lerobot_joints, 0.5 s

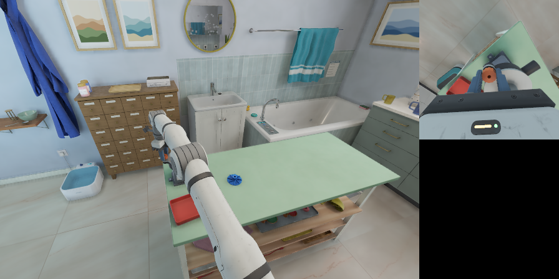R joints -16 66 34 0 80 -43, 783 208 999, 0 0 -100, 86 -51 0, 29. Torso joints 547. Camera 11 132 1598, 81 -18 -55, -21 -98 0
{"j1.pos": -16.0, "j2.pos": 65.7, "j3.pos": 34.0, "j4.pos": 0.0, "j5.pos": 80.0, "j6.pos": -43.3, "grip.pos": 26, "t1.pos": 547.4}

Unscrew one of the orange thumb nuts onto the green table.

{"j1.pos": -16.1, "j2.pos": 66.4, "j3.pos": 32.3, "j4.pos": -0.1, "j5.pos": 81.8, "j6.pos": -106.9, "grip.pos": 0, "t1.pos": 547.5}
